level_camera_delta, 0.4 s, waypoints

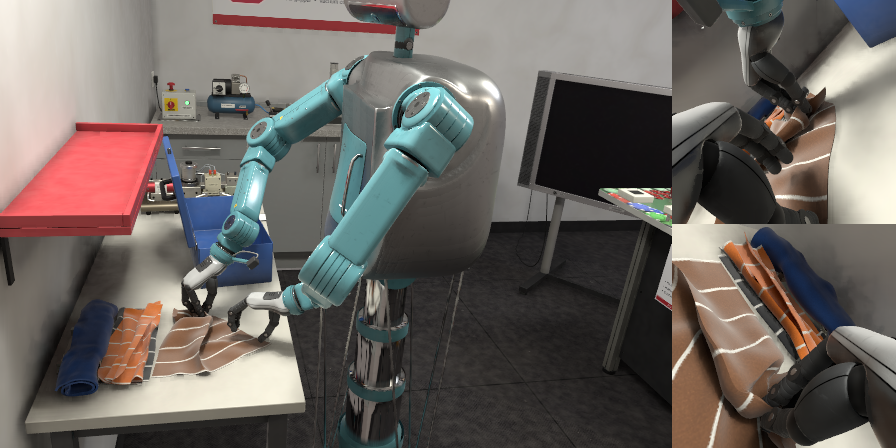R -280 735 1218, -1 100 0, -88 -1 -47, 0, tips 15 36 125, 23 47 125, 4 48 125. L -153 739 1153, -36 93 6, 92 37 -16, 49, tips 15 -15 124, 21 -79 125, 4 -79 126. Base. Camera 768, 2 37 93, 100 -6 0

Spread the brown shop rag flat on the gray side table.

R500500500t503523491i496487494m501494497 L500504500t500500500i500500500m500500500
